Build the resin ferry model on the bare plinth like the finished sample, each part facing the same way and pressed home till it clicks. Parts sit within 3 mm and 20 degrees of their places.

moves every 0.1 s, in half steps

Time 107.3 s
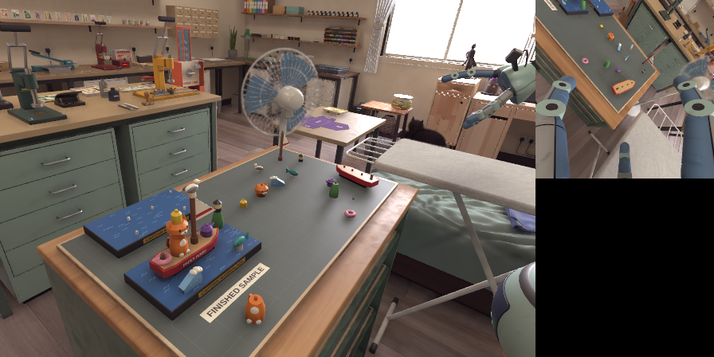C526 R622532446425561526524488596142t500418647i571541647m429541647e635444368

hold
B500502500
B501506501
B502512503
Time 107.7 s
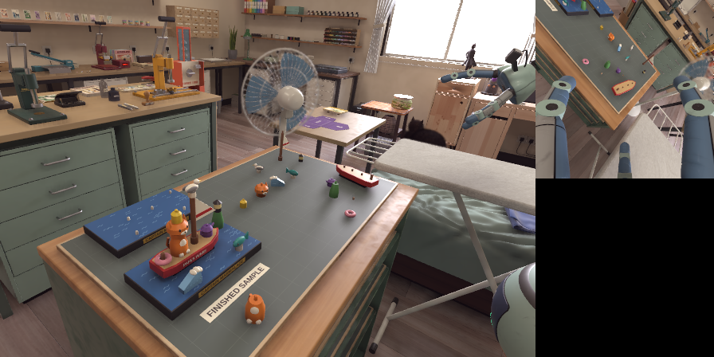C526 R621532445425561526523488596142t500418647i571541647m429541647e634444367

B503519504
B503524504
B504529505
B505532506
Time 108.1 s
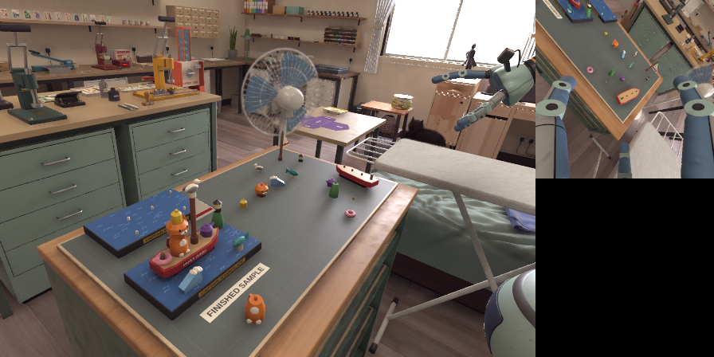C526 R611532437425561525522488597142t500418647i571541647m429541647e626444360

B505534507
B505535507
B505535507
B505533506
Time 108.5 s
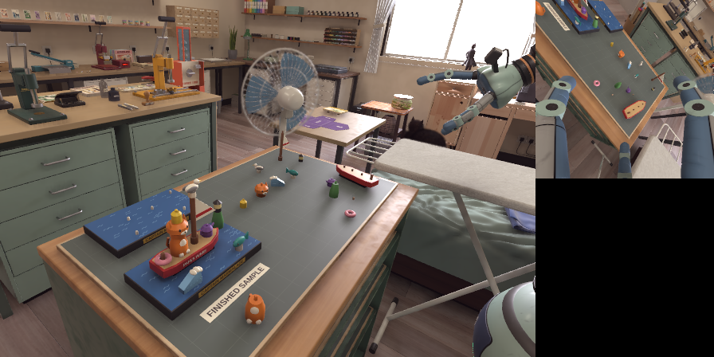C526 R597532427424561523520488597142t500418647i571541647m429541647e614444350

B504531506
B504527505
B503522504
B502517503
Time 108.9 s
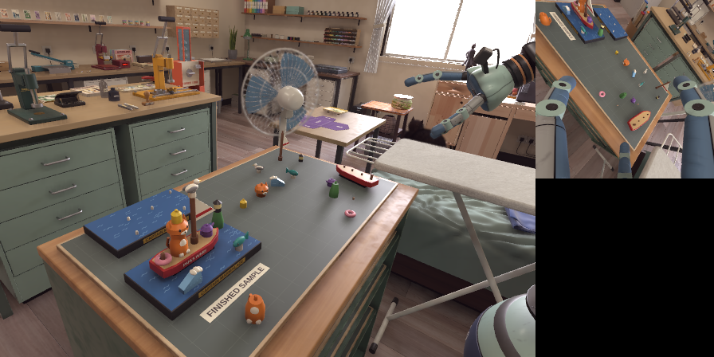C526 R587532419424561522519488598142t500418647i571541647m429541647e605444342

B502512502
hold
hold
B500500500
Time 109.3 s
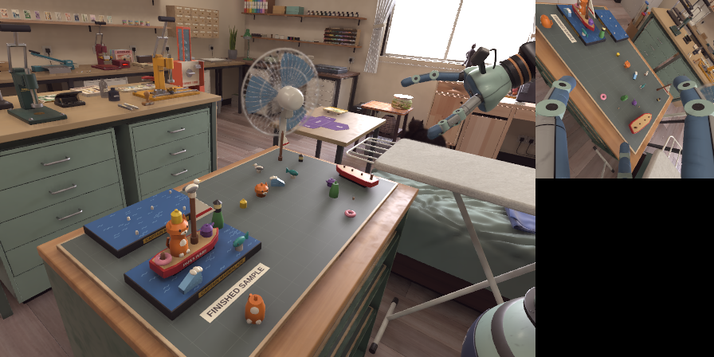C526 R586532418424561522518488598142t500418647i571541647m429541647e603444340

B500502501
B500504501
B500505501
B501505501
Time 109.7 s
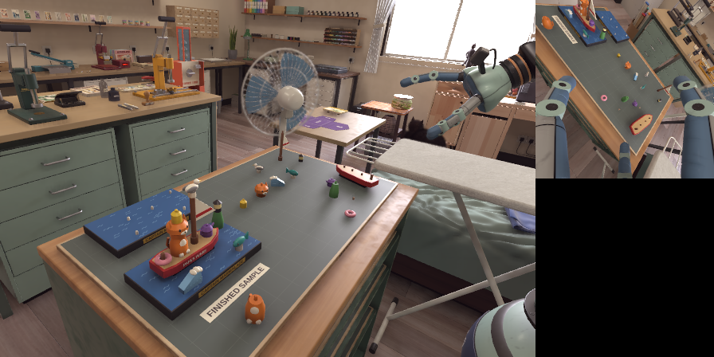C526 R584532416424561522518488598142t500418647i571541647m429541647e602444339

B501506501
B501506501
B501507501
B501508501
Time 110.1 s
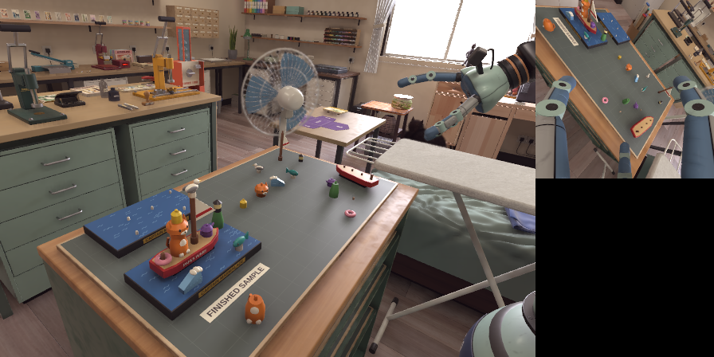C526 R582532414424561521518488598142t500418647i571541647m429541647e600444337

B501509502
B501509502
B502509502
B502509502
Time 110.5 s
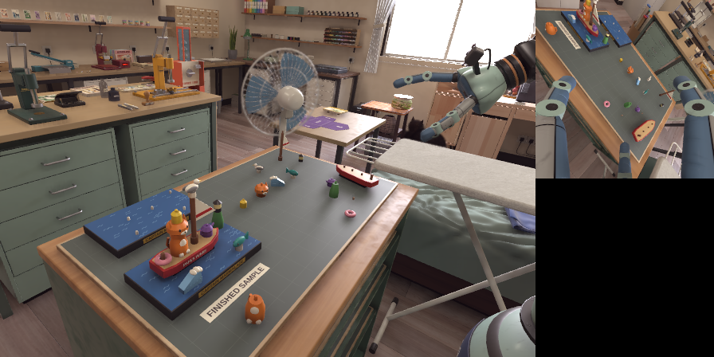C526 R579532411424561521517488598142t500418647i571541647m429541647e597444335

B501510502
B501511502
B502511502
B502511502
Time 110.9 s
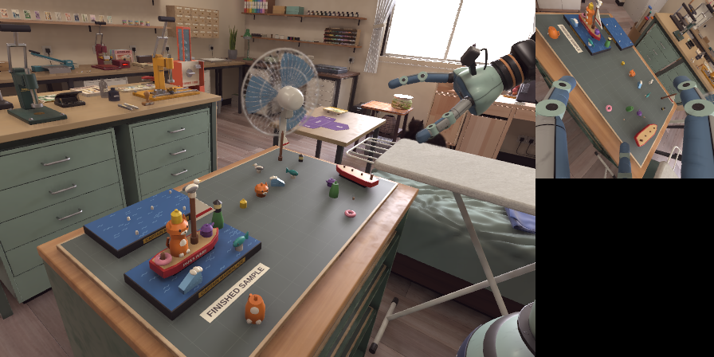C526 R575532408424561520517488598142t500418647i571541647m429541647e594444331

B502510502
B501510502
B501510502
B501510502
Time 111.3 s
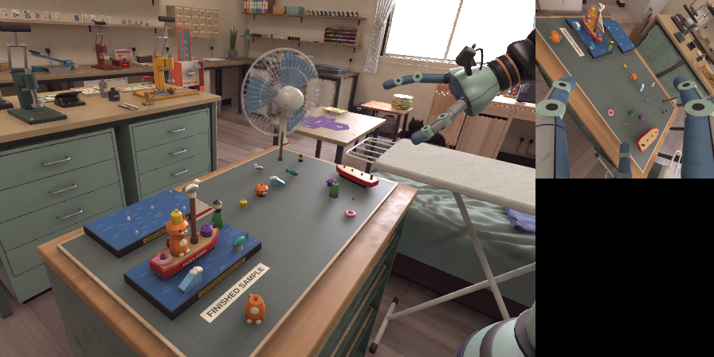C526 R571532405423561520516488598142t500418647i571541647m429541647e590444328

B502510502
B502510502
B501509501
B501508501
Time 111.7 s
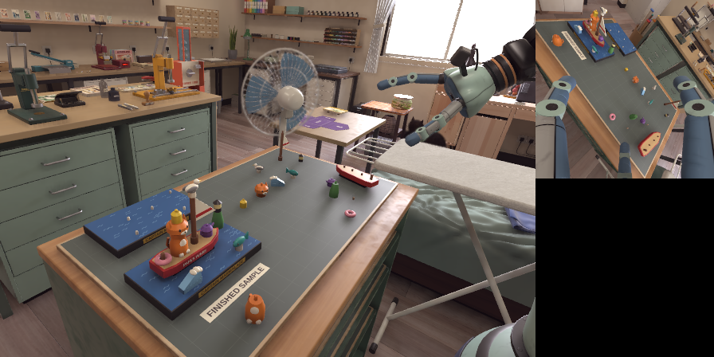C526 R567532402423561520516488598142t500418647i571541647m429541647e587444325

B501508502
B501508502
B501507501
B501505501
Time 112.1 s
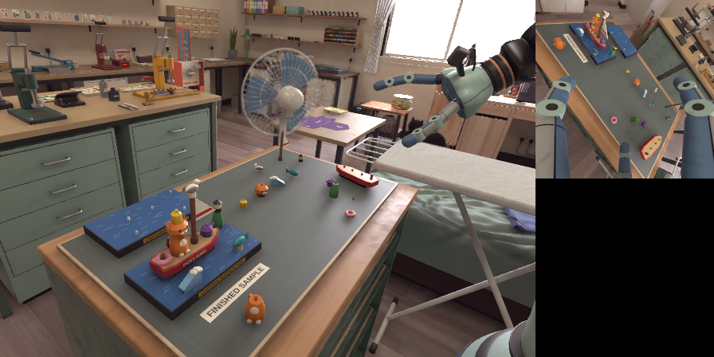C526 R565532399423561519515488598142t500418647i571541647m429541647e585444323

B501504501
B501504501
B500504500
hold
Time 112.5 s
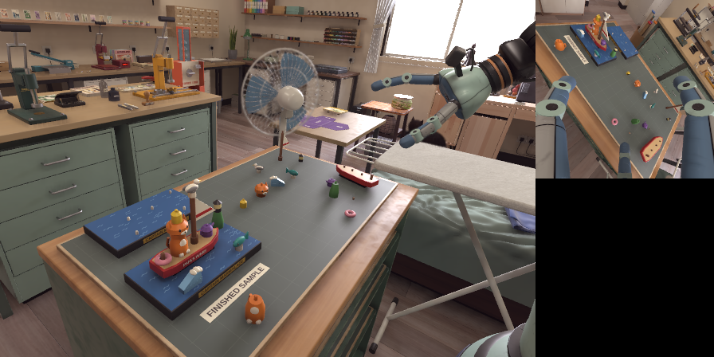C526 R563532398423561519515488598142t500418647i571541647m429541647e583444322

hold
hold
hold
hold
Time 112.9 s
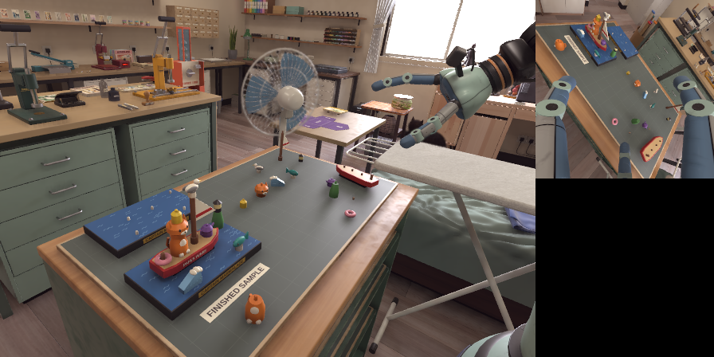C526 R564532398423561519515488598142t500418647i571541647m429541647e583444321

hold
hold
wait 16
R498492501e500492500
R498474501e503474500
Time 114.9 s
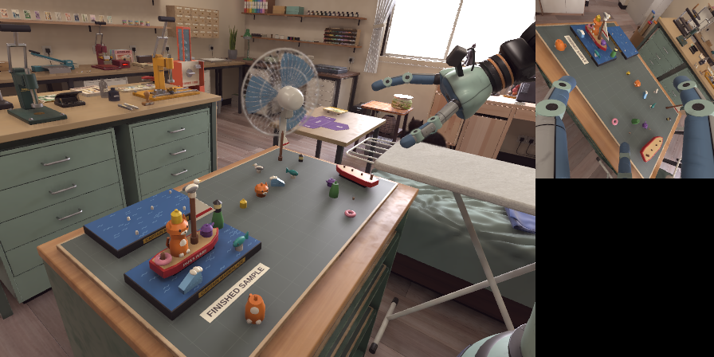C526 R564531398423561519515488598142t500418647i571541647m429541647e583443321

R497460502501500502500e504456502
R497458502e508450504
R498466501e508454504
R502482499499500498500e505470504
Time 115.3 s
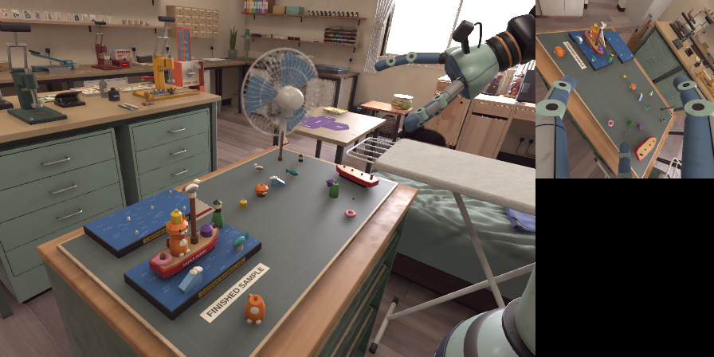C526 R563522399423560520515487598142t500418647i571541647m429541647e585434322

R505498496
R505502496
hold
hold
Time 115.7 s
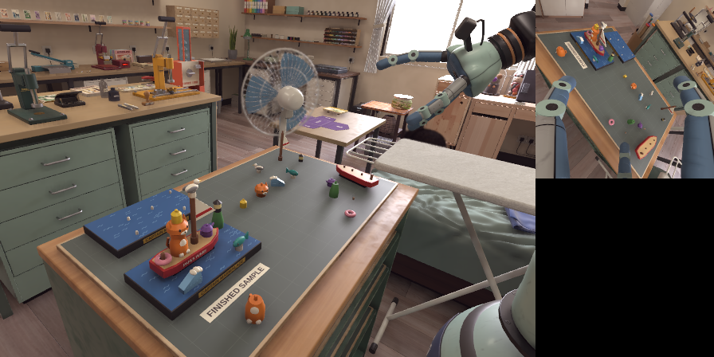C526 R564522398423561519515488598142t500418647i571541647m429541647e585433322

hold
R506508525510480490500t500511500i491495500m509495500
R516518553523460481500t500512500i490494500m510494500
R524532579533442473500t500511499i491495499m509495499
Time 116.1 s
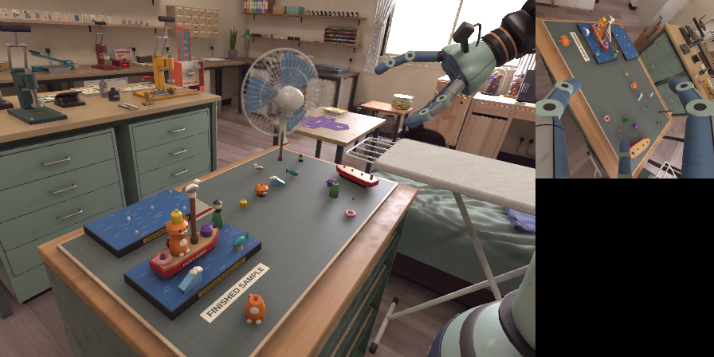C526 R565524403425565513499479598129t500427647i563536647m437536647e587434329

R527542597539430469500t500507499i491495499m509495499
R526552605543422468500t500506500i490494500m510495500
R522558603540422470500t500505500i496497500m504497500
R519564603539422471500t500506500i495497500m505497500
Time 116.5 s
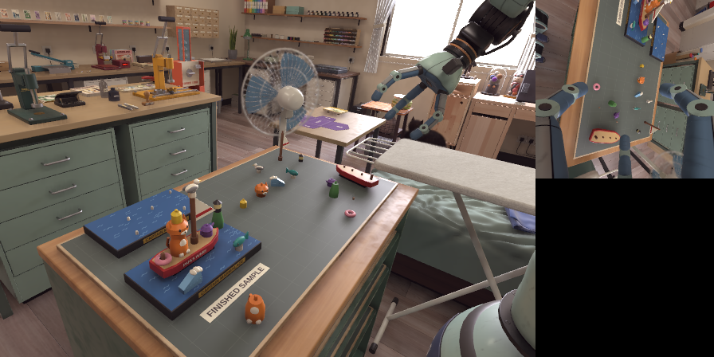C526 R571535425440580496442460571108t500436647i553531647m447531647e591442354

R515568601537426475500i499500500m501500500
R511572599533426478500t500505501i485492500m514492500
R510574597531428477500t500501500i498499500m502499500
R505576594529428479500t500504500i493496500m507496500
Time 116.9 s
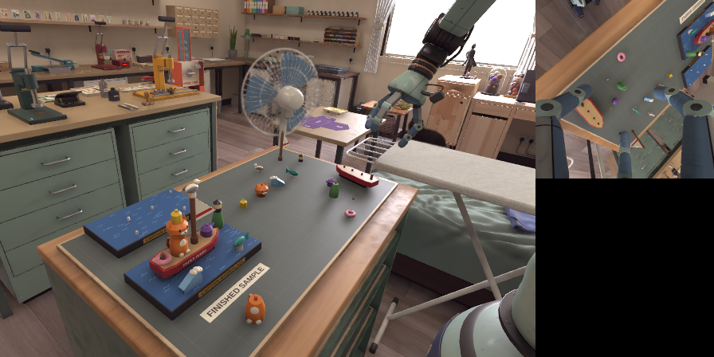C526 R575550446460591488409462518093t500441647i545526647m455526647e590457376

R501580592529428479500t500501500i505503500m495502500
R497586590526428478500m496502500
R493584582522434479500
R493580568517442483500
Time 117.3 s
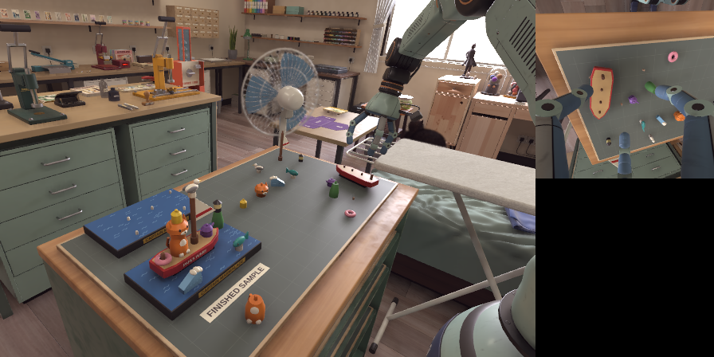C526 R575568465481598489410479463098t500442647i549528647m451528647e585477391

R491572552515452487500
R493558535510468490500
R495542521507482492500
R497524510
